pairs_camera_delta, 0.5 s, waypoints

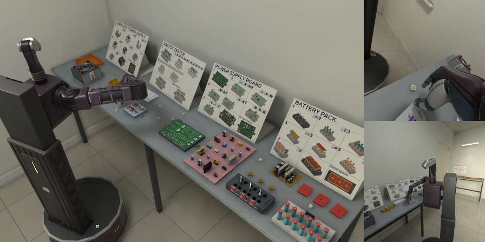R -376 -107 1975, 7 77 63, -90 -22 37, 15, tips 12 20 105, 12 59 105, 5 36 62, -8 33 56, -18 32 50. Base. Camera 1210, -6 -77 -64

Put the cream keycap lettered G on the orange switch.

position x=-25 y=+12 z=+17 rotation rx=-1.1 ry=-18.7 rz=-13.0 grip=+1 thumb thumb_x=+0 thumb_y=+0 thumb_z=+0 index index_x=+0 index_y=+0 index_z=+0 middle middle_x=+0 middle_y=+0 middle_z=-1 ring ring_x=+0 ring_y=+0 ring_z=+0 little little_x=+0 little_y=+0 little_z=+0 | base forward=+0 left=+0 turn_left=+0.0
